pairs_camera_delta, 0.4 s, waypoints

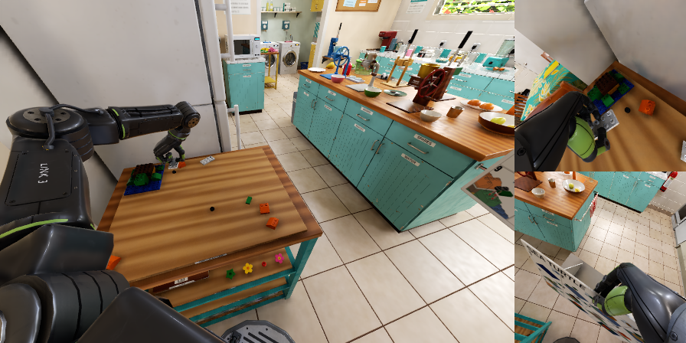R 643 -34 146, -35 53 77, 93 12 34, 0, tips 16 41 124, 22 54 126, 4 53 125, -13 50 122, -28 50 109. L -327 -31 673, 1 75 66, 99 -11 10, 8, tips 18 -30 107, 18 -62 108, 6 -44 67, -10 -41 60, -22 -40 54. Base. Head 24 41. Camera 1361, 0 -75 -66

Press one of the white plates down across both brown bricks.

R: position x=-1 y=-1 z=-1 rotation rx=+0.0 ry=-0.1 rz=+0.1 grip=+1 thumb thumb_x=-1 thumb_y=+19 thumb_z=-8 index index_x=-1 index_y=-15 index_z=-6 middle middle_x=+0 middle_y=-3 middle_z=+0 ring ring_x=+0 ring_y=-2 ring_z=-1 little little_x=+1 little_y=+0 little_z=+0 | L: position x=-99 y=+0 z=+9 rotation rx=+0.2 ry=-3.0 rz=-2.3 grip=-2 thumb thumb_x=+0 thumb_y=-1 thumb_z=-1 index index_x=+0 index_y=+3 index_z=-1 middle middle_x=+0 middle_y=+0 middle_z=+0 ring ring_x=+0 ring_y=+0 ring_z=-1 little little_x=+1 little_y=+0 little_z=-1 | base forward=+0 left=+0 turn_left=+0.0
